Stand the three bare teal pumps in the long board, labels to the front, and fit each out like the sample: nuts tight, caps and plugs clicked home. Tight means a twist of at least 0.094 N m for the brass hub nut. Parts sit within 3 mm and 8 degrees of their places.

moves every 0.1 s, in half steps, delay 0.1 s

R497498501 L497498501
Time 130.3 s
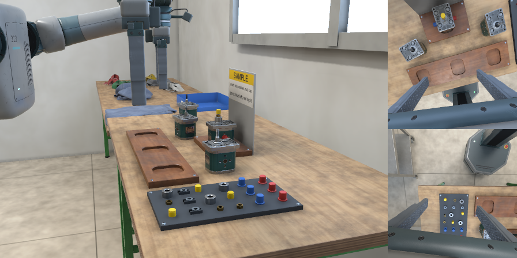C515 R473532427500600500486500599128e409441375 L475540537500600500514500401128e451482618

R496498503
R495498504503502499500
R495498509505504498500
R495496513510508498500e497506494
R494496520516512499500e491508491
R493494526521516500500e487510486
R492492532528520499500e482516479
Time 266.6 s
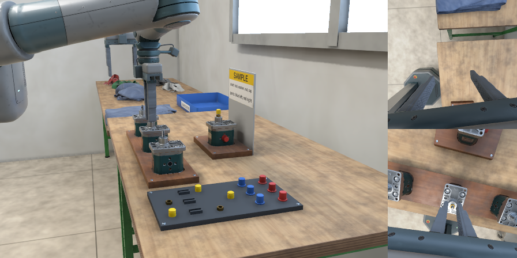C515 R466566529500600500553500415022e488485448 L425543645500600501593500537095e345497665

R497498496500396500500
hold
R498498499500474500500
hold
hold
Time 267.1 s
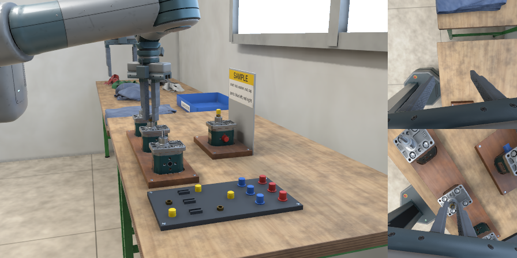C515 R466566529500600500590500456022e488486448 L425543645500600501593500537095e345497665

hold
R497500496500546500478
R497500496500590500500
R499498497500628500500e497486501
R499498497500642500500
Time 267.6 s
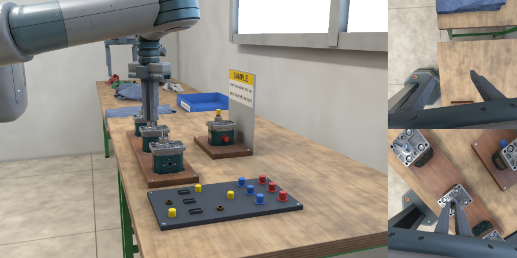C515 R466566529500600500581500441012e488486448 L425543645500600501593500537095e345497665

R497498496500646500500
R497498496500648500500e495480504
R499498497500648500500
R499498497500648500500
R499498497500648500500e494480511
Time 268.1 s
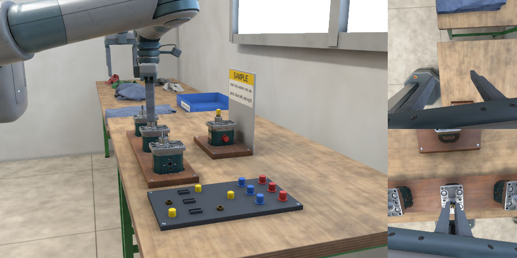C515 R466566529500600500497500400012e487482448 L425543645500600501593500537095e346498665

R499498497500648500500
R499500497500648500500e493474510
R499500497500648500500
R498500499500650500500
R498500499500650500500e492472511
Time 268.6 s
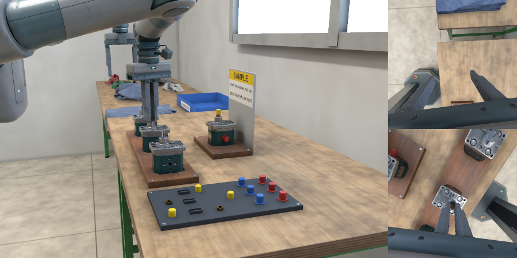C515 R466566529500600500414500449012e486478449 L425543645500600501593500537095e346498665

R499500497500650500500
R499500497500648500500
R499500497500648500500
R499500497500648500500e491472509
R499500497500648500500
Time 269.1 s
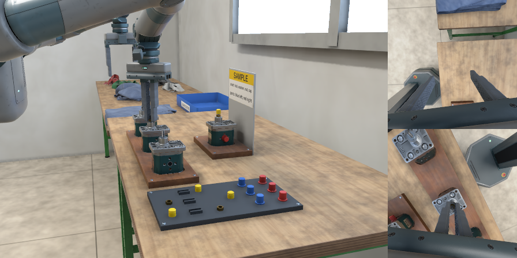C515 R466566529500600500411500546012e485472450 L425543645500600501593500537095e346498665

R499500497500648500500
R499500497500648500500e487470516
R499500497500648500500
R499500497500650500500e484464517
R499500497500650500500
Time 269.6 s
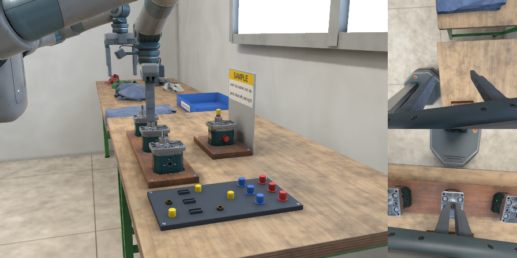C515 R466566529500600500491500600012e482466452 L425543645500600501593500537095e346497665

R499500497500648500500e481460519
R499500497500640500500
R499500497500604500500
hold
R499498497500526500500
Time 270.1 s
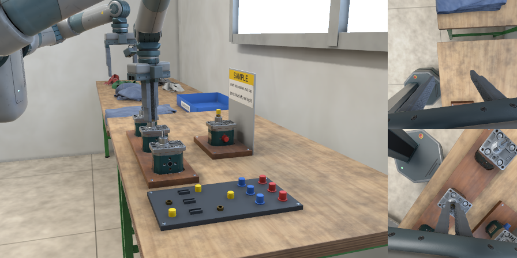C515 R466566529500600500576500565012e479459455 L425543645500600501593500537095e346497665

hold
hold
hold
R499498497500454500510
R499498497500410500500
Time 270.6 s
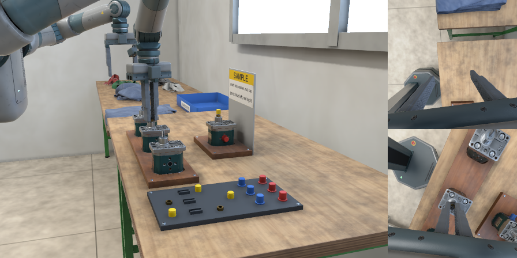C515 R466566529500600500583500556012e479458455 L425543645500600501593500537095e346497665

R499500497500374500500e519540490
R497500496500360500500
R499500497500354500500
R496498498500352500500e516540491
R499498497500352500500
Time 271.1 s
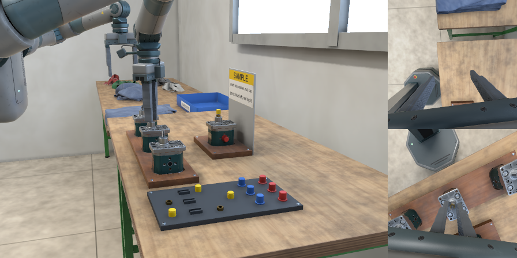C515 R466566529500600500523500597022e482464453 L425543645500600501593500537095e346497665

R499498497500352500500e513534493
R499498497500352500500
R499498497500352500500
R499500497501352498500e512532495
R499500497501352498500
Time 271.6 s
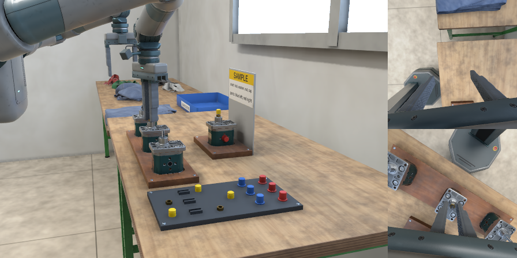C515 R466566529500600500430500571022e484471451 L425543645500600501593500537095e346498665

R497500496501350498500
R497498496500350500500e508528497
R496498498500352500500
R498498499500352500500
R498498499500352500500e506524497
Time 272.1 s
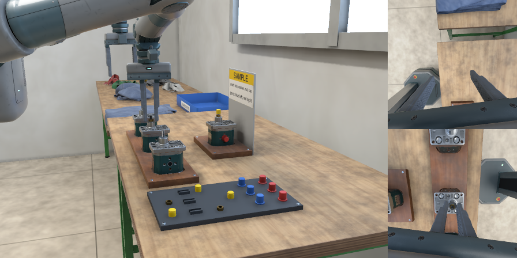C515 R466566529500600500402500479022e486477449 L425543645500600501593500537095e345497665

R499498497501352498500
R499498497501352498500
R499500497500352500500e505524498
R499500497500352500500
R499498497500352500500
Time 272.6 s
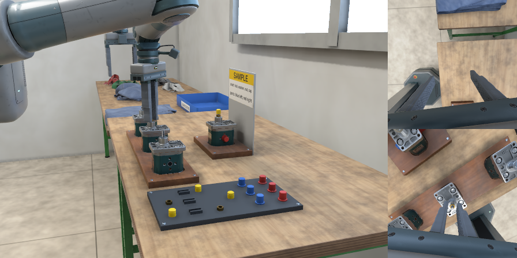C515 R466566529500600500466500406022e487482448 L425543645500600501593500537095e345498665

R497498496500350500500e504522500
R497498496500350500500
R498498499502352501500e504516497
R499498497502360501500
R499498497502396501500
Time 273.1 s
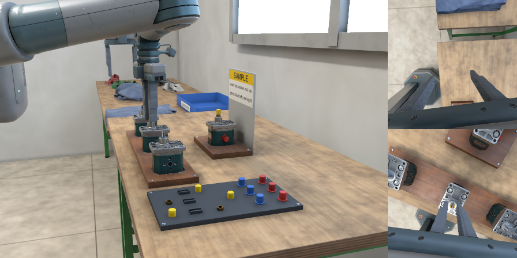C515 R466566529500600500561500421022e488485448 L425543645500600501593500537095e346498665

hold
R499498497501474498500
hold
hold
R496500498500500500500
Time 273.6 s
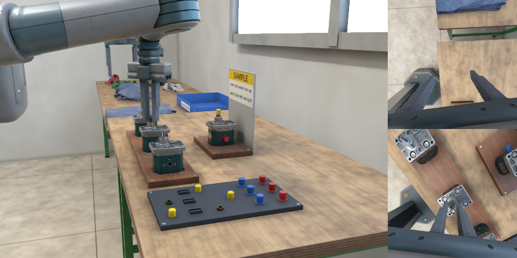C515 R466566529500600500590500456022e488487447 L425543645500600501593500537095e346498665

hold
hold
hold
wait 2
R499500497500546500478
R499500497500590500500e498490504
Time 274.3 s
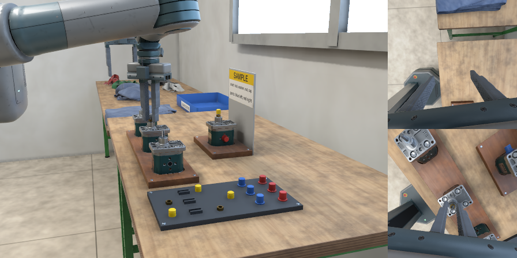C515 R466566529500600500590500456022e488487447 L425543645500600501593500537095e346498665

R498500499500628500500
R498500499500642500500
R498500499500648500500e496482507
R498500499500650500500
R499500497500650500500
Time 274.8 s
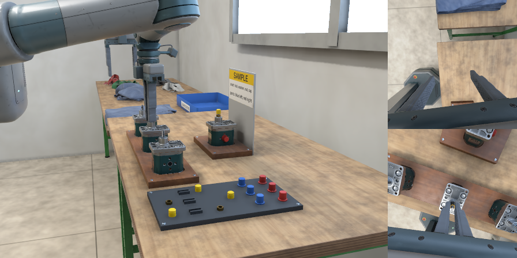C515 R466566529500600500535500406012e488485448 L425543645500600501593500537095e346498665

R499500497500650500500e495480504
R499500497500650500500
R499500497500650500500
R499500497500650500500e495478506
R499500497500650500500
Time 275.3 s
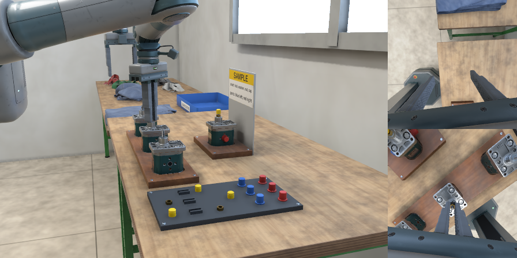C515 R466566529500600500431500427012e487480449 L425543645500600501593500537095e346498665

R499500497500650500500e493474510
R499500497500650500500
R499500497500650500500
R499500497500650500500e493474510
R499500497500650500500
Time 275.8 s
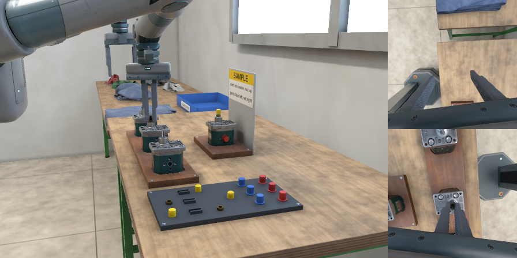C515 R466566529501600500402501520012e485474450 L425543645500600501593500537095e346498665

R499500497500650500500e490470511
R497500496500650500500
R497500496500650500500e489470512
R496500498500650500500
R496500498500650500500e488470514
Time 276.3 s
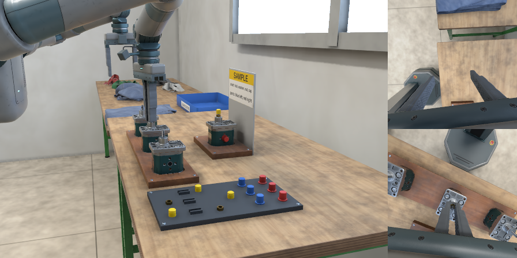C515 R466566529500600499456501590012e484470451 L425543645500600501593500537095e346498665

R496500498500650500500e486468513
R498500499502650501500
R498500499502652501500e483464516
R498500499502644501500
R496500498500608500500
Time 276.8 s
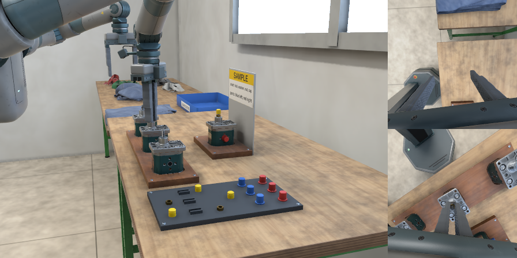C515 R466566529500600500560500580012e480461454 L425543645500600501593500537095e346497665

R498500499500564500500
hold
hold
hold
hold
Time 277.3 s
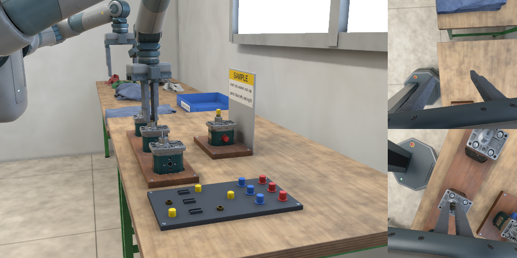C515 R466566529500600500585500553014e479459455 L425543645500600501593500537095e346497665

R498500495500502500511
hold
hold
hold
R498494499500498500500
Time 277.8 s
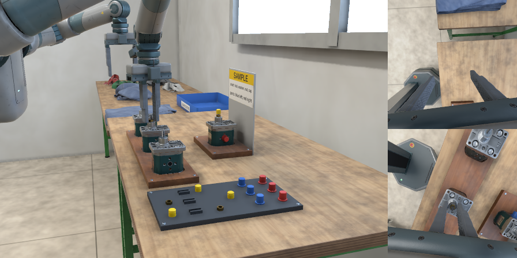C515 R466567529500600500586500552025e479459455 L425543645500600501593500537095e346497665

R498474499500494500500
R499448497500488500500
R501414494500478500500
R504392484500470500500e481456458
R517404455500462500500
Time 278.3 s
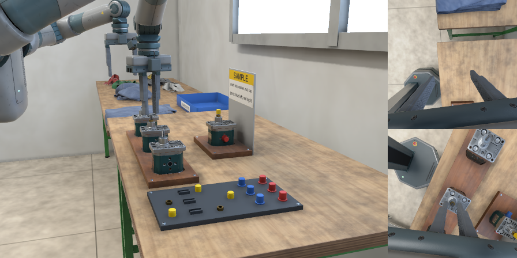C515 R466558529500600500582501558025e478456453 L425543645500600501593500537095e346497665

R533432420500458500500
R546476391500458500500
R556510373500460500500
R558530368500462500500e507544370
R557540365500462500500e500548371
